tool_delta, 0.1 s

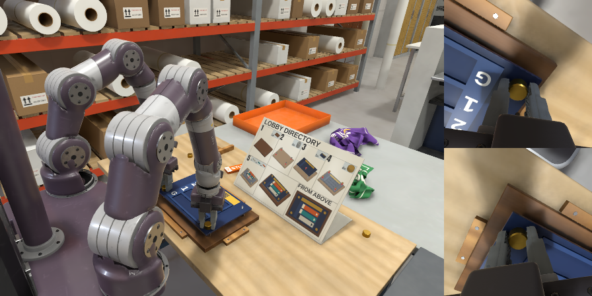R -29 648 719, 0 100 0, -99 0 16, 24. L -195 647 914, 0 100 0, -87 0 49, 24. Base. Camera 714, 1 47 88, 100 -2 0

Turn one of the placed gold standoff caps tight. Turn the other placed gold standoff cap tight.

R500500500500500500515 L501499500500500500515 B500500500
